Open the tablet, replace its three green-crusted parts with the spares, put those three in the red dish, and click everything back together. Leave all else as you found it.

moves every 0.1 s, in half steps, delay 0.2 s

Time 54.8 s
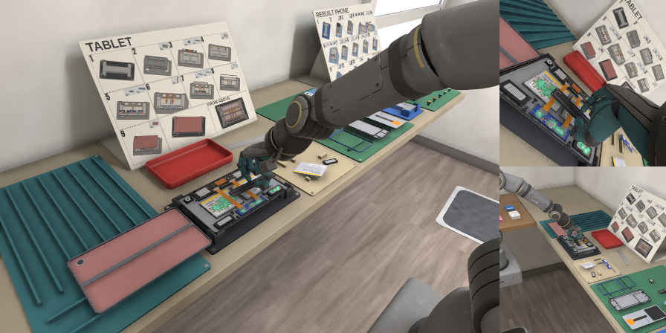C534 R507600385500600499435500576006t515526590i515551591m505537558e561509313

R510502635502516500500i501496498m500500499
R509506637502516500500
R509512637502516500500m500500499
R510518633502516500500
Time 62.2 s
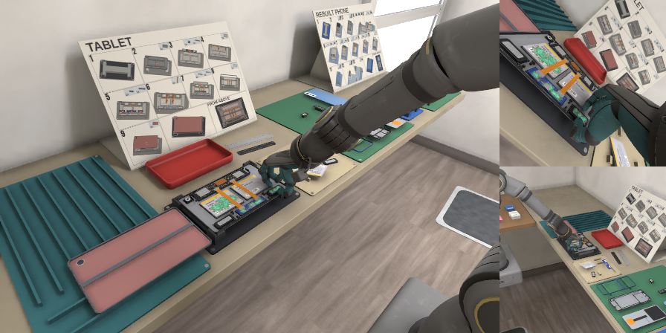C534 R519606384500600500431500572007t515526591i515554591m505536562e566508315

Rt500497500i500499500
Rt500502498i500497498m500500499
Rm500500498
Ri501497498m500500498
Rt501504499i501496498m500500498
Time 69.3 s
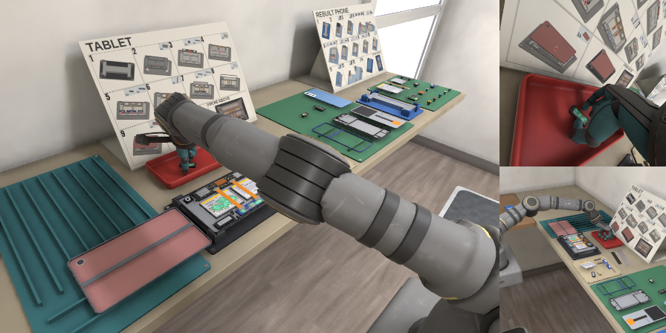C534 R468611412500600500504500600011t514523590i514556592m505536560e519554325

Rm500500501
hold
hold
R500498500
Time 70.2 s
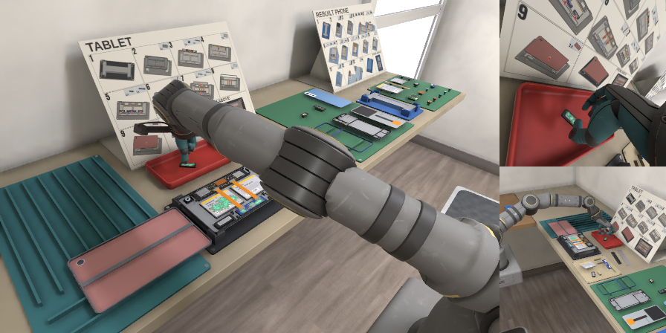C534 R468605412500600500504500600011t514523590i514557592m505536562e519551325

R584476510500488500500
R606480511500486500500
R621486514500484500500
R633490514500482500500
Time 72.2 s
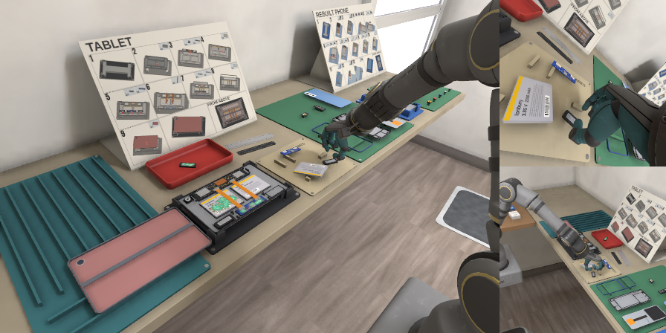C534 R557607422500600500460500592011t514523590i514557592m505536562e572516334

R500502500
hold
hold
R500506500
R498510500
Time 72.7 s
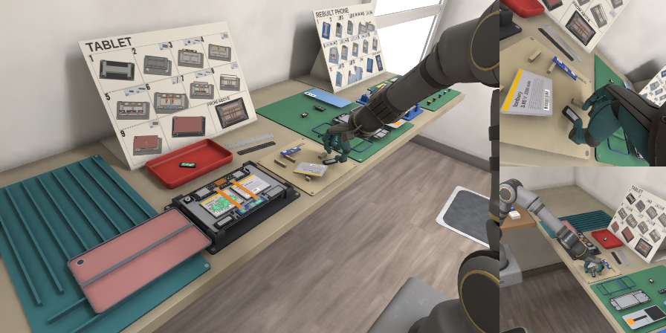C534 R558608422500600500459500591011t514523590i514557592m505536562e573516335

R498514498
R498516498
R500514500
R500512500
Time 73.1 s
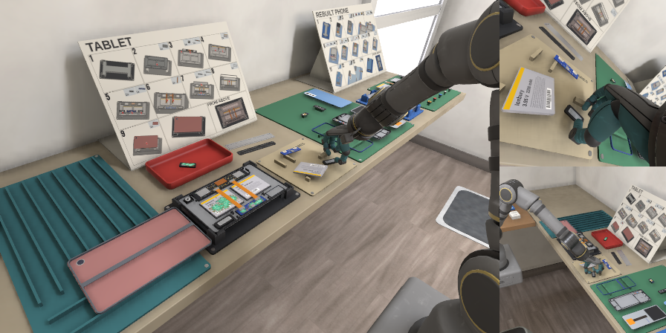C534 R558609421500600500459500591011t514523590i514557592m505536562e573516335

R500510500
hold
R500508500498500498500
hold
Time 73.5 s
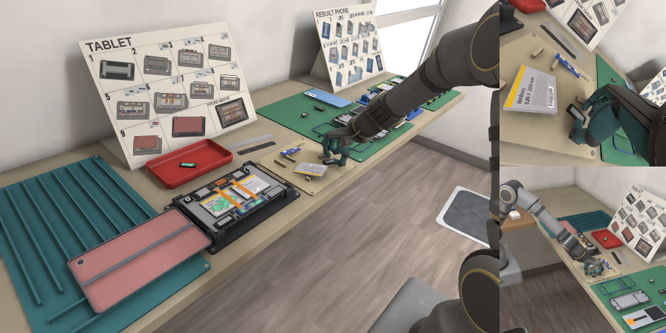C534 R558611421499600501459499591011t514523590i514556591m505536562e573517336

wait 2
Ri500501502
Rt500505500i500496501
hold
Ri500496500
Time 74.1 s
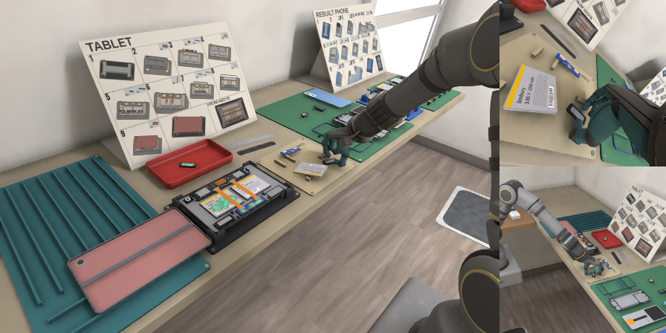C534 R558611421500600501459499591011t514523590i514556591m505536562e573517336

Ri500495500
hold
Rt500501500
Rt500502500i500495500
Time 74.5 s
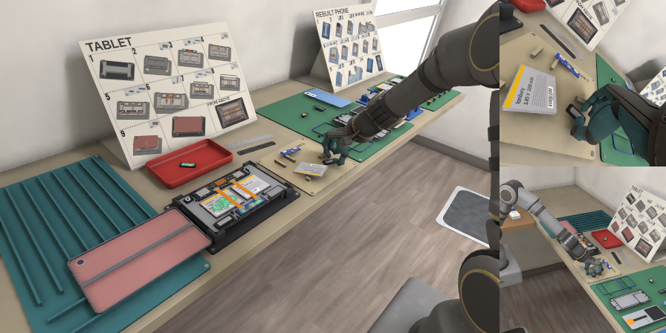C534 R558610422500600501459499591004t514528590i515552592m505536562e573517336

Rt500502500
Rt500499500i500498499
Rt501502498i501495497m500500499
Rt501506497i502492496m500500497
Rt501508496i502490496
Rm500500497
Rt500505498i500496499m500500497
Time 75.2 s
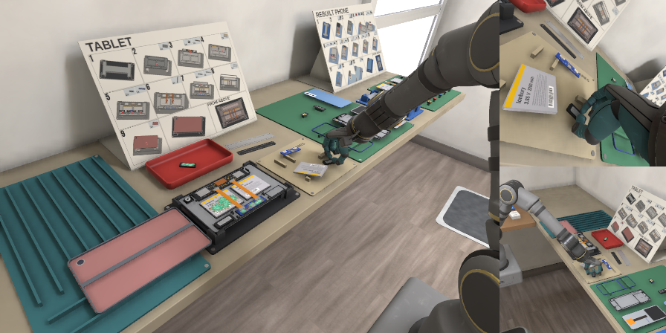C534 R558611421500600500459500591000t515532588i516546589m505536560e573517336

Rt500497503i499504504m500500502
Ri499504503m500500502
Rt500497502i499505503
Ri499505503m500500502
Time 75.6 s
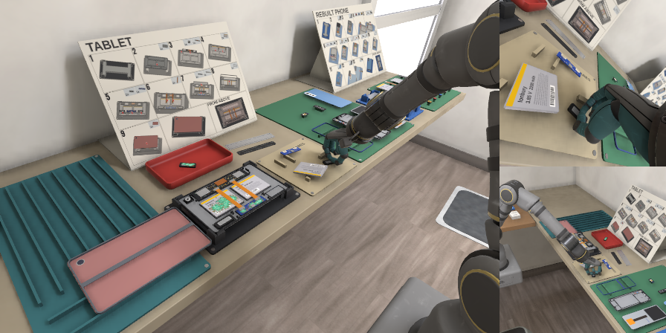C534 R558611421500600500459500591000t515533589i516544590m505536560e573517336

Rt499498502i499505503
Rt499498502i499505503m500500502
hold
Rt500497501i499505503
hold
R498502502t499497501
hold
R498500502i498505503
R500498502
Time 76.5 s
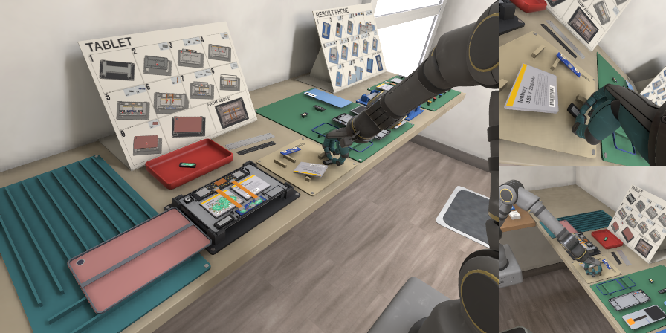C534 R558611421500600500459500591000t514531590i516547591m505536562e573517336

R500496502
R500494502t501501500i499504502
R498490502
R498486500
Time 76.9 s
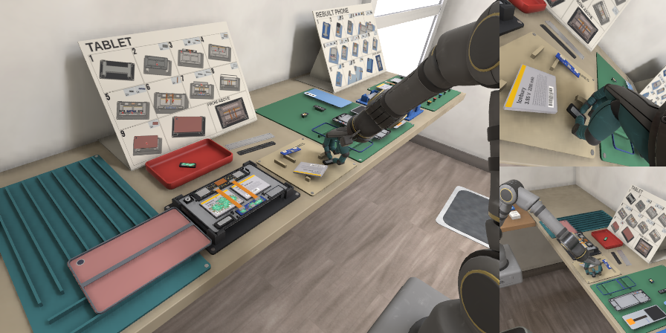C534 R558610421500600500459500591001t514529591i515551593m505536562e573517336

R498482500i500497498
R500484500i501496498
R500488500
hold
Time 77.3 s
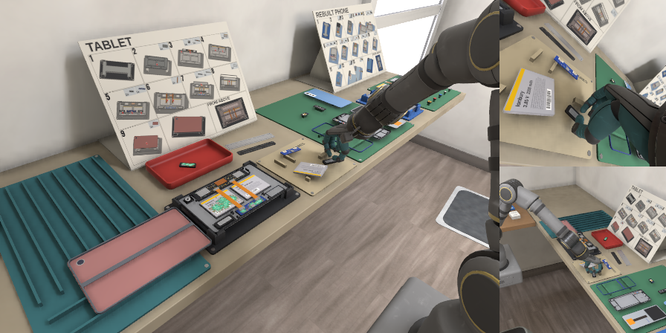C534 R558608421500600500459500591000t515530591i515551593m505536562e572516335

hold
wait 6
R504504504t500495499i499506499
R506508506500502502500t500492500i499508499
R506506506
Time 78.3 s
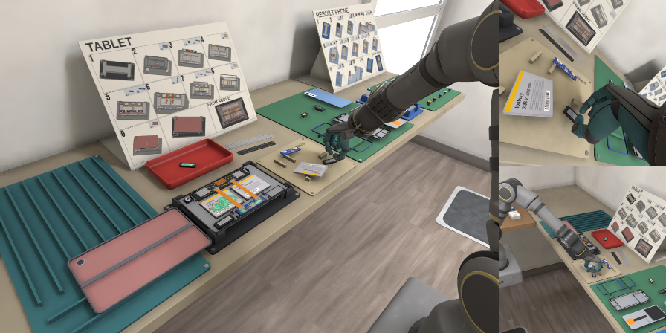C534 R558607421500600500459500591000t515530591i515549592m505536562e572516334

R504504504
R502500502
hold
hold
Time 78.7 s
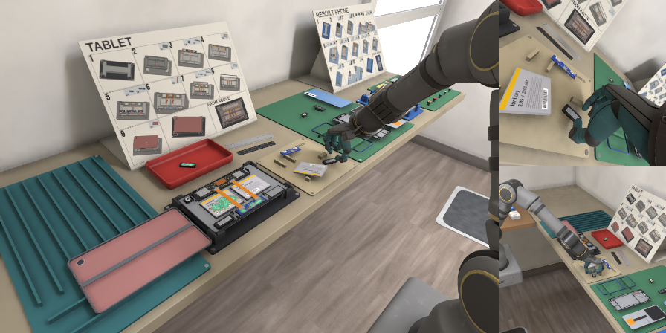C534 R559608422500600500460500592011t515523591i514556591m505536562e573516335

R500508502
R500518502500498498500
R500520502
R500516502
R500510502
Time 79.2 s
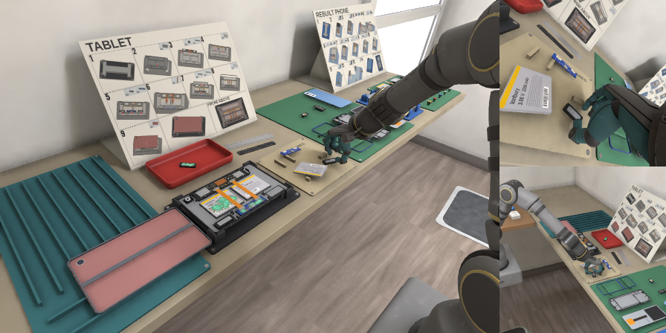C534 R559610422500600500460500592011t515523591i514556591m505536562e573517336

hold
Ri500501501
R500506500
Ri499501502
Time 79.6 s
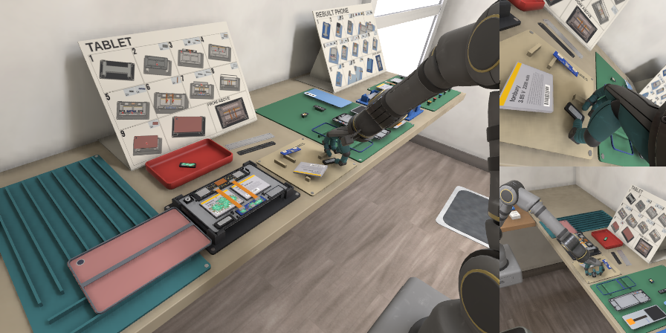C534 R559611422500600501459499591011t515523591i515555590m505536562e573517337

hold
Rt500505499i500497501
Ri500496501
hold
Rt500503500i501496501
Ri501496500
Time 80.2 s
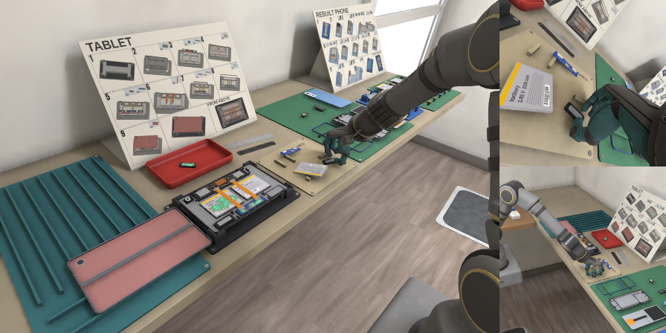C534 R559611423500600501459499591005t515527590i515552591m505536562e573517337

hold
Rt500502500
Rt500498500i500499500
Rt500501499i500496499m500500499
Rt500505497i501493497m500500497
Rt501509496i502490495
Rm500500497
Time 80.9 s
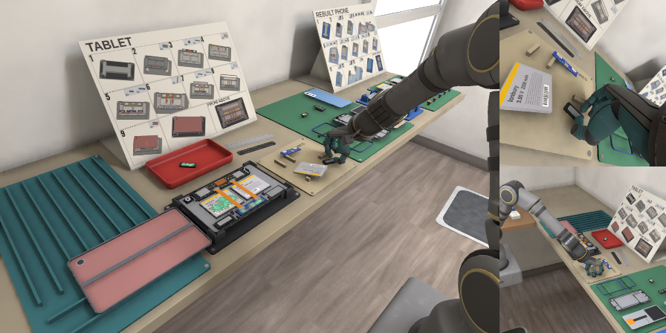C534 R559611423500600501460499591003t515528590i515551592m505536562e573517337

Rt501506498i501495498m500500497
Rt499497502i499504503m500500502
Rt499497502i499505503m500500504
Rt499497502i498506503
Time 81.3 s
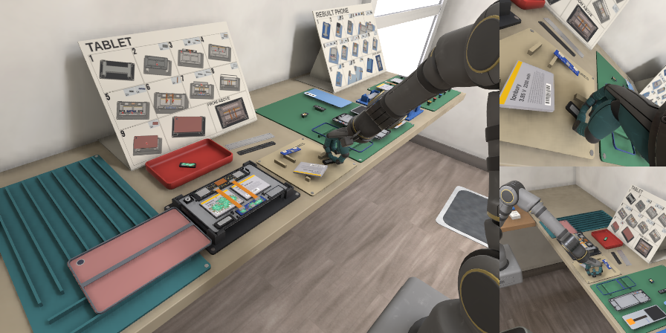C534 R559611422500600500459500591000t515534588i517543589m505536558e573517337

Ri499505503
Rt500499501i498505503
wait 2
Ri499505503
hold
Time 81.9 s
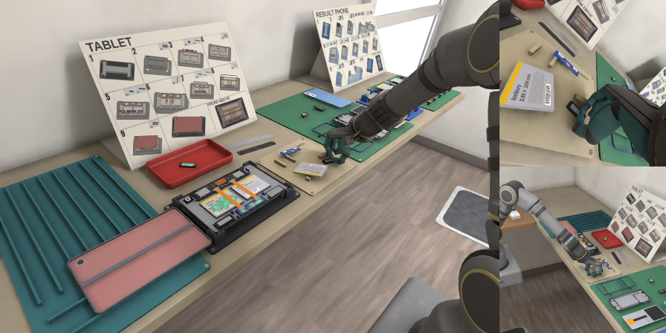C534 R559611422500600500459500591000t515531590i516547591m505536562e573517337

Rt500499501
R498502502
R498500502
hold
R498498502
R500496502t500500499i499505502
R500492502
R500488502i499503501
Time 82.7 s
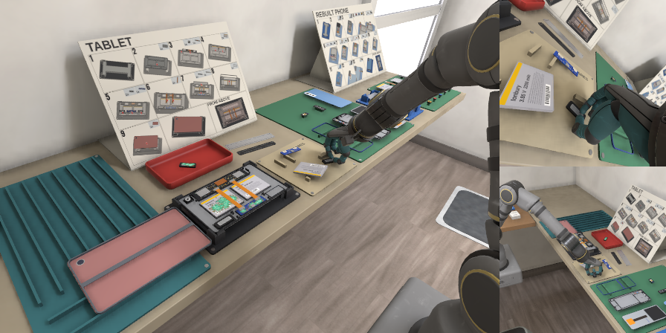C534 R559610422500600500459500591000t514530591i515549592m505536562e573517337

R500484502i500499499
R500482500i501496498
R498484500
hold
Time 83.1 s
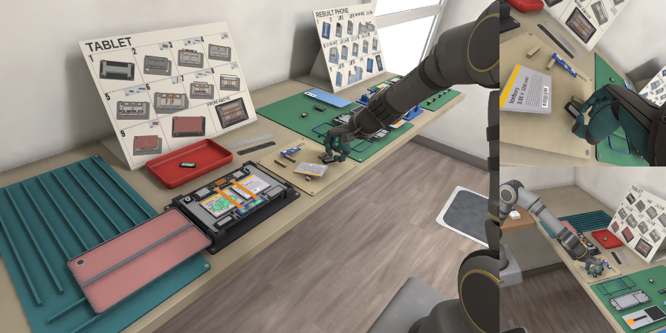C534 R559608422500600500459500591001t514531590i515551593m505536562e573516336

hold
hold
hold
R502486500490488496500t500494501i499506500
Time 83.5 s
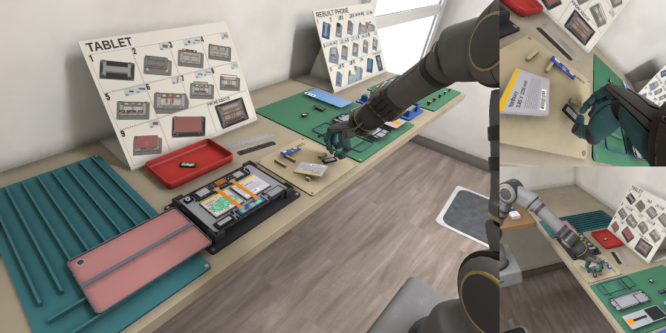C534 R558607422500600500459500591000t514530590i515548592m505536562e572516335

R504472496482476491500t499489501i498512500
R509468482473464485500t499484501i498516500
R517474471469460480500t498482502i498517501
R520490467469460478500t499482507i499518508
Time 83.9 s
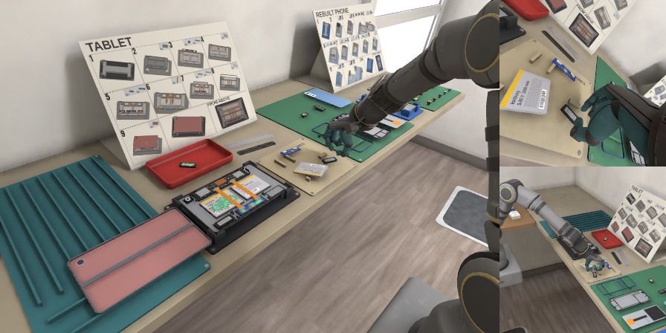C534 R559604422503600494452506588010t514523591i514556592m505536562e571516335

R517504473473464481500t499486509i499512509
R511512483481474485500t500491507i500509507
R504516492i500503503
R500514498t500498501
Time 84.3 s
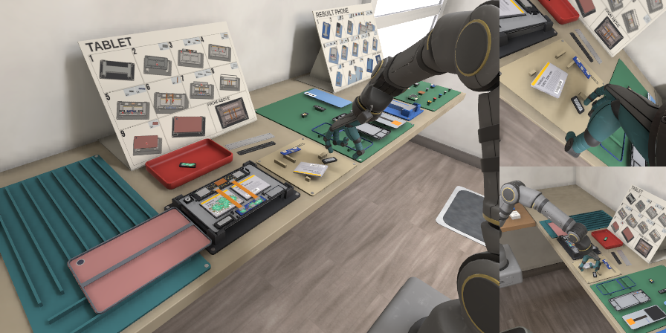C534 R562603416519596480435528571042t513502600i512577601m505536562e570518338

R500514498
R500510498
R502506496
R502504494
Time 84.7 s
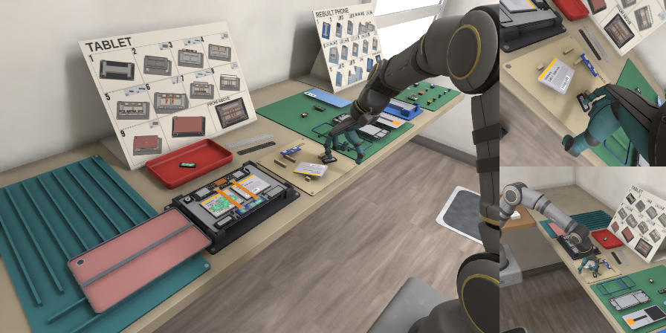C534 R563605416521595478434530569045t513500601i512578602m505536562e570519339

R504506494
R504506492
R504506492
R504506490
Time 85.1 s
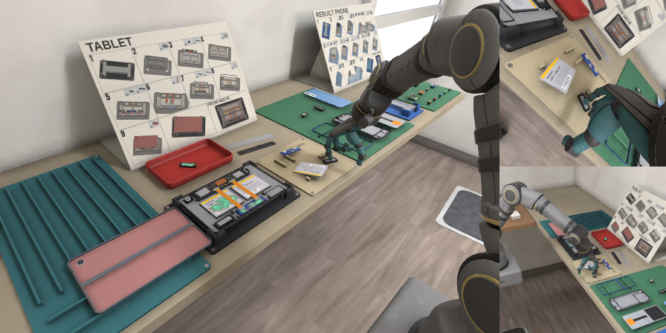C534 R563605415520596479434529569045t513500601i512579602m505536562e570519339

R504506490i501500500
hold
R502504496
R500500498
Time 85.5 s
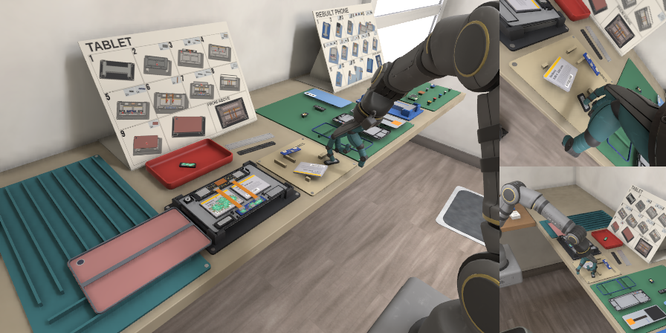C534 R564605414520596479434529569045t513500601i512579602m505536562e570518338

R500492498i501500501
R500480500
R500470500
R500472500i499500500
